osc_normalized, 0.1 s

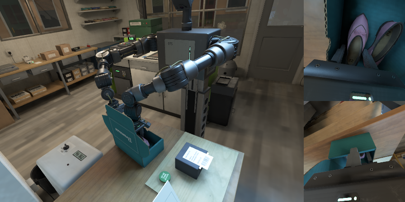R 567 -103 908, 0 45 -89, -100 3 1, 0. L 554 -2 844, 0 0 -100, 100 -2 0, 54. Base. Camera 959 545 1500, -61 -60 -52, -67 74 -8

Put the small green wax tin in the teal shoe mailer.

[0.000, 0.000, 0.000, 0.000, 0.000, 0.000, 1.00, 0.001, 0.000, 0.028, 0.000, 0.000, 0.000, 0.02, 0.000, 0.000, 0.000]
